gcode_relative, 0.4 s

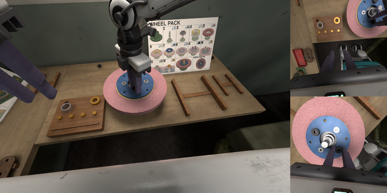R 431 5 149, 0 0 -100, -84 -53 0, 26. L 301 210 303, -1 0 -100, 12 -99 0, 35. Base. Head -5 54. Camera 143 -7 482, 58 -6 -81, -9 -100 0

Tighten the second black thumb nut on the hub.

T1 G91 G1 X-0.2 Y-0.4 Z-0.2 A0.2 B0.3 C-26.5 S41.3
